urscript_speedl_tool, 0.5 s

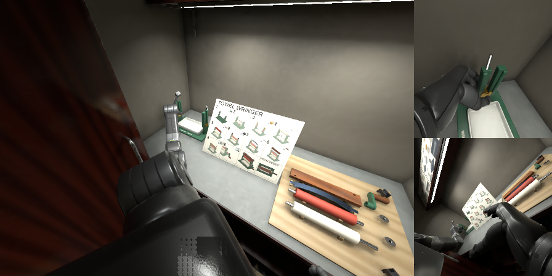R 197 406 -10, -68 -6 73, 73 -3 68, 96, tips 15 -12 123, 21 106 124, 4 106 125, -13 107 122, -28 104 102. L -195 497 823, 39 69 61, 84 0 -54, 17, tips 15 -24 124, 15 -70 126, 6 -43 70, -10 -40 62, -22 -40 57. Base. Head 63 41. Camera 588, 0 66 75, 100 0 0

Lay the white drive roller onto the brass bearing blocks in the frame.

speedl(in_tool([0.000, 0.000, 0.000, 0.00, 0.00, 0.00]), a=5) # right
rq_move(0) # right
set_thumb([0.000, 0.000, 0.000]) # right
set_index([0.000, 0.000, 0.000]) # right
set_middle([0.000, 0.000, 0.000]) # right
set_ring([0.000, 0.000, 0.000]) # right
set_little([0.000, 0.000, 0.000]) # right
speedl(in_tool([0.062, 0.001, -0.149, 0.00, 0.00, 0.00]), a=5) # left
rq_move(209) # left
set_thumb([0.000, 0.000, 0.000]) # left
set_index([0.000, 0.000, 0.000]) # left
set_middle([-0.001, -0.001, 0.007]) # left
set_ring([0.000, 0.000, 0.003]) # left
set_little([-0.001, 0.000, 0.002]) # left
set_base([0.000, 0.000, 0.000])
set_head([0.00, 0.00])
